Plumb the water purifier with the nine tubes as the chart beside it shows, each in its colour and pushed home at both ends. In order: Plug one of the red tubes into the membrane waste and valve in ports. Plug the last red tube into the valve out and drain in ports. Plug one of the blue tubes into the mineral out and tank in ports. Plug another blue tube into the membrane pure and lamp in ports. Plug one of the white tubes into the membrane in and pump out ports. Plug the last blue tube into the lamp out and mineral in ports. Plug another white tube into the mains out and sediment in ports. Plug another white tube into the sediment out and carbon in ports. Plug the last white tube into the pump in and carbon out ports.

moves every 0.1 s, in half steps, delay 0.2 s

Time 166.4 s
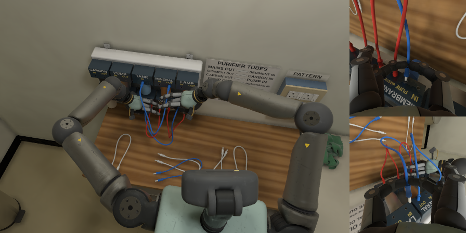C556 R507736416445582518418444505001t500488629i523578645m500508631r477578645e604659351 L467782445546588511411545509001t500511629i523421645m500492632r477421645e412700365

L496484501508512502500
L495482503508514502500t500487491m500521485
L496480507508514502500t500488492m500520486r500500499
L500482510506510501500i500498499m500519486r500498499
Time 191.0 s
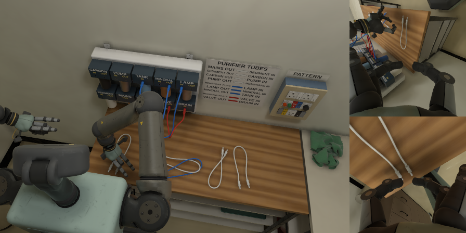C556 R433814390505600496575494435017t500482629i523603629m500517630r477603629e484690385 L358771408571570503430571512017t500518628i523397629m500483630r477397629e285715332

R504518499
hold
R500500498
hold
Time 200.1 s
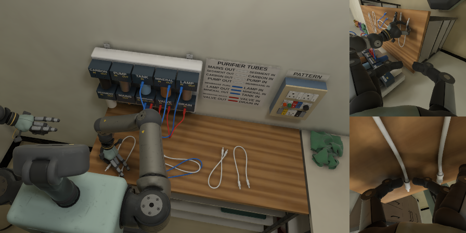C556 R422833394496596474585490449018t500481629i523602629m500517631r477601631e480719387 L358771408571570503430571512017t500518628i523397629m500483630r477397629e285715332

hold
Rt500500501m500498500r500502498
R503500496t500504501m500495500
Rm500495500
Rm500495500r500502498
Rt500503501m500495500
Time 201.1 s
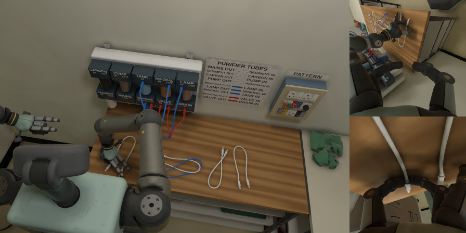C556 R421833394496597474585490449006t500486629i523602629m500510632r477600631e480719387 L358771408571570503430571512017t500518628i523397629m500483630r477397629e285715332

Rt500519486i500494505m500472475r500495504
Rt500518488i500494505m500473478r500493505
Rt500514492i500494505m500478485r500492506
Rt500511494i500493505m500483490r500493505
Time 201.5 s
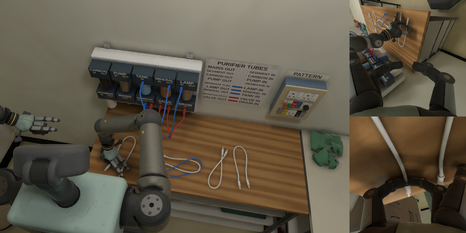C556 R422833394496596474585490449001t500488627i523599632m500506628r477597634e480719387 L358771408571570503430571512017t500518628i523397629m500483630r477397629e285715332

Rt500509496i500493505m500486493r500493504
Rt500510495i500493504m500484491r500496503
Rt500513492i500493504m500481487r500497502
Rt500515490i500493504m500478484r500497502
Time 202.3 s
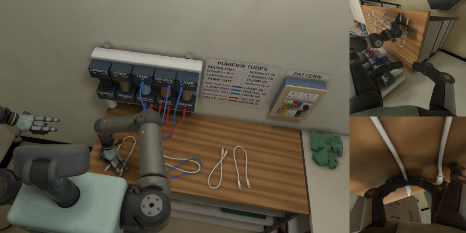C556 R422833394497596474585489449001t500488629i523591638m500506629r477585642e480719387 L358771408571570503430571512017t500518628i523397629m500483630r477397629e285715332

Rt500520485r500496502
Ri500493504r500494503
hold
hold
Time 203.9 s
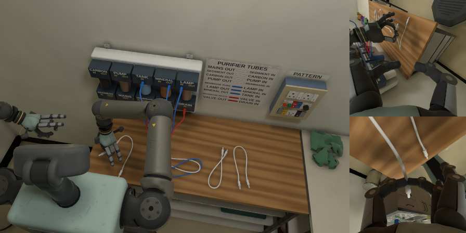C556 R422800398490596474568488427000t500489629i523576646m500506631r477575646e493701387 L364774409574567495433573486027t500523628i523397629m500478630r477397629e287713340

R505400515495536497500r500501500e515440485 L520506500478492495500
R505408515495536497500i500501500e510436482 L520506500480492496500
R505412515496536497500e510450484 L520506500480490498500
R505420515496534499500e510456484 L518506500478490497500
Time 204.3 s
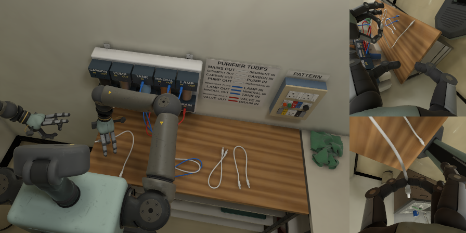C556 R423777402485596475545485412000t500490629i523576645m500506631r477577645e498690385 L368775409577563489437572470027t500523628i523397629m500478630r477397629e288712345

R505428515496534499500e506454481 L520504500480490496500
R507434516496536497500e503464484 L520506500480490496500
R505436515496536497500e503468484 L520506500478490495500
R505440515496536497500e502464482 L520504500480490496500
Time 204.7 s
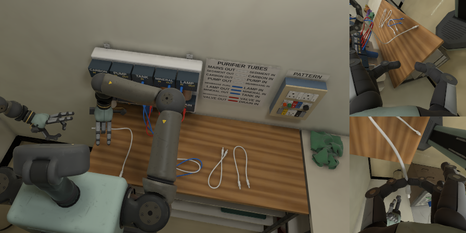C556 R424760406479595478519482404000t500490629i523577645m500506631r477577645e501678380 L372777410580559485442567455027t500523628i523397629m500478630r477397629e289711349

R505444515498536498500e501468484 L521506498480490498500
R505446513498534498500e501476488 L521506498480490498500
R507448514496534497500e499476485 L520506500478490495500
R505452513496536499500e495470483 L520506500478490495500
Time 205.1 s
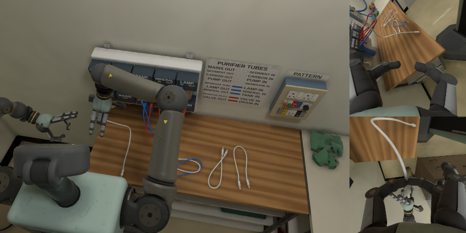C556 R424746410476595482491479403000t500490629i523577645m500506631r477577645e503671376 L377778411582554482447560440027t500523628i523397629m500478630r477397629e291712353

R505452515496536497500 L520506500480490496500
R505454513496536497500e491476486 L520504500480490496500
R505454513498536498500e491474484 L520506500478490495500
R505456513498534498500e491478486 L520506500478490495500
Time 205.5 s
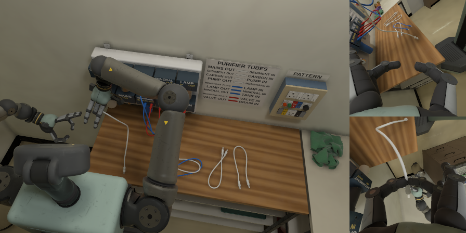C556 R425736414473595487465477409000t500490629i523577645m500506631r477577645e503665373 L381780411585548480454551427027t500523628i523397629m500478630r477397629e292713356

R505456515496536497500e487476485 L520506500480490498500
R505458515496536497500e485474485 L518506500480490498500
R505456513496536497500e482478486 L520506500478490495500
R505456513498536498500e481478484 L520506500478490495500
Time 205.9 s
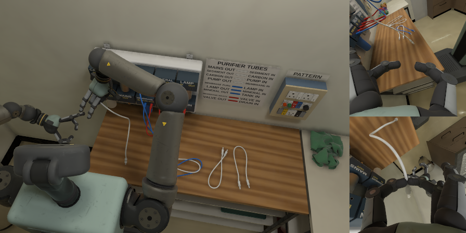C556 R426726418472596492441476423000t500490629i523577645m500506631r477577645e502659369 L385781412588542479461539417027t500523628i523397629m500478630r477397629e293714359

R505456513498534498500e477476481 L520504500480490496500
R505456513496534499500e475478484 L521504498480490496500
R503456513496536499500e470478486 L521506498480490496500
R503456513498536498500e467478483 L520506500480490496500
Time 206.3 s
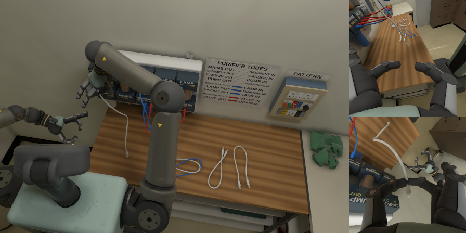C556 R426716421472596498422476442000t500490629i523577645m500506631r477577645e499654365 L389783413591536479468526409027t500523628i523397629m500478630r477397629e295717361

R505456513498536498500e462480484 L518506500478490497500
R505458513496534497500e460484486 L518506500480490498500
R504468509498526498500e464486486 L516504499484492497500
R503478505498518498500e473490490 L511500498490494498500
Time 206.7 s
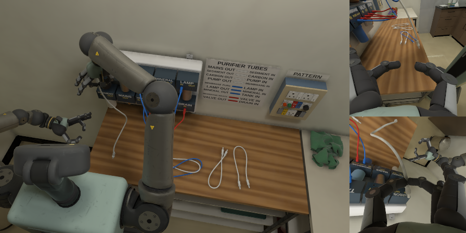C556 R427707425474596504409476467000t500490629i523577645m500506631r477577645e493649361 L394785413593530480476511404027t500523628i523397629m500478630r477397629e296719362

R504488501500510500500e482496496 L507498497494498499500
R504494499e492500500
R504498499500500500500e491502502 L502500498
hold
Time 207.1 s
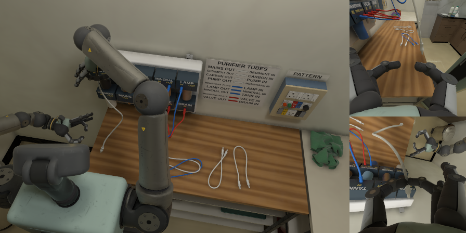C556 R427702427475597506405477481000t500490629i523577645m500506631r477577645e488646358 L396785413595527482480503402027t500523628i523397629m500478630r477397629e296721363

R501500496
hold
hold
L503498496
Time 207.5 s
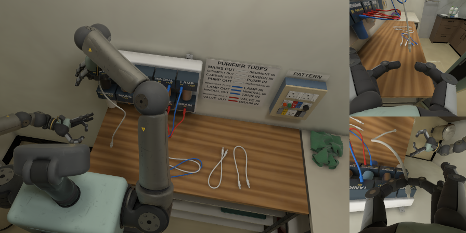C556 R427702428475597506404477481000t500490629i523577645m500506631r477577645e488646358 L396786413595527481480503402027t500523628i523397629m500478630r477397629e296721363

R503498495 L503498496
L503498495
hold
hold
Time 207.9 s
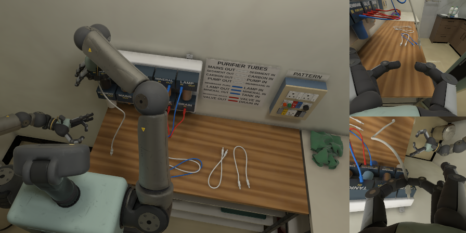C556 R427702428476597506404477481000t500490629i523577645m500506631r477577645e488646358 L396786413595527481480503402027t500523628i523397629m500478630r477397629e296721363

L500498498
R503500496
hold
hold
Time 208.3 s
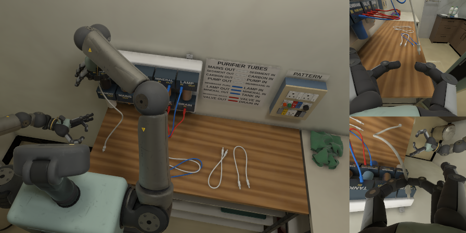C556 R427702428476597506404477481000t500490629i523577645m500506631r477577645e488646358 L396786413595527481480503402027t500523628i523397629m500478630r477397629e296721363

hold
hold
hold
hold
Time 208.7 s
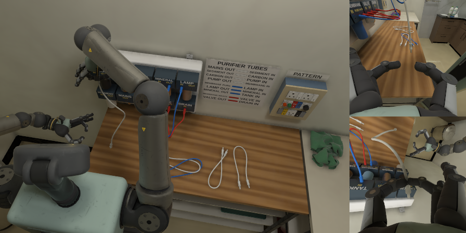C556 R427702428476597506404477481000t500490629i523577645m500506631r477577645e488646358 L396786413595527481480503402027t500523628i523397629m500478630r477397629e296721363

hold
hold
hold
hold
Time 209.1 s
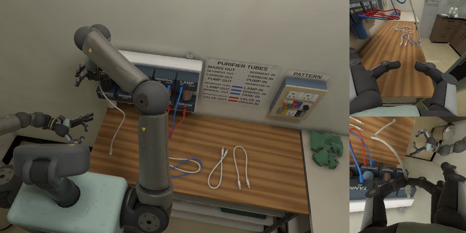C556 R427702428475597506404477481000t500490629i523577645m500506631r477577645e488646358 L396786413595527481480503402027t500523628i523397629m500478630r477397629e296721363

hold
hold
hold
hold
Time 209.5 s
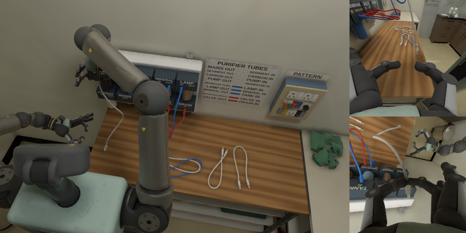C556 R427702428475597506404477481000t500490629i523577645m500506631r477577645e488646358 L396786413595527481480503402027t500523628i523397629m500478630r477397629e296721363

hold
hold
hold
hold
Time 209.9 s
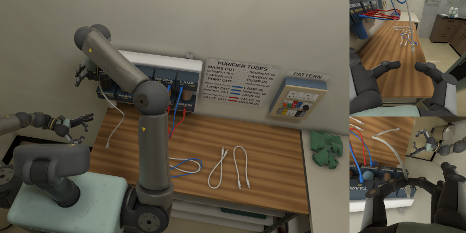C556 R427702428476597506404477481000t500490629i523577645m500506631r477577645e488646358 L396786413595527481480503402027t500523628i523397629m500478630r477397629e296721363

hold
hold
hold
hold
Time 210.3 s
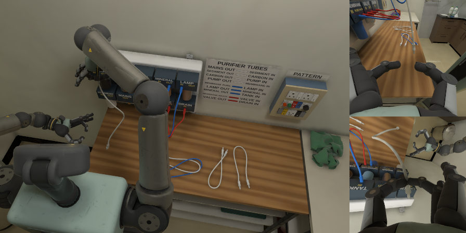C556 R427702428476597506404477481000t500490629i523577645m500506631r477577645e488646358 L396786413595527481480503402027t500523628i523397629m500478630r477397629e296721363

hold
hold
hold
hold
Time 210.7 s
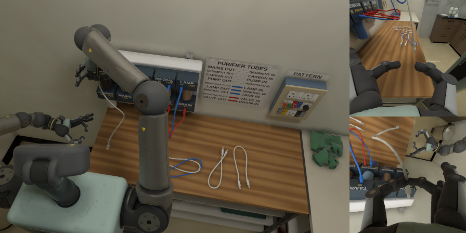C556 R427702428476597506404477481000t500490629i523577645m500506631r477577645e488646358 L396786413595527481480503402027t500523628i523397629m500478630r477397629e296721363

hold
hold
hold
hold
